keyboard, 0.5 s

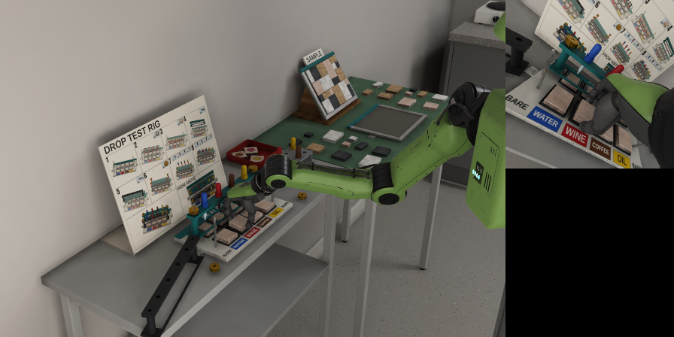R -38 945 1468, -3 100 9, -82 -8 57, 39, tips 15 19 124, 24 73 125, 7 73 125, -10 43 56. Base. Camera 972, 0 47 88, 100 0 0

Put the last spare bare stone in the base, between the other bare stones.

> f5 s2 x15
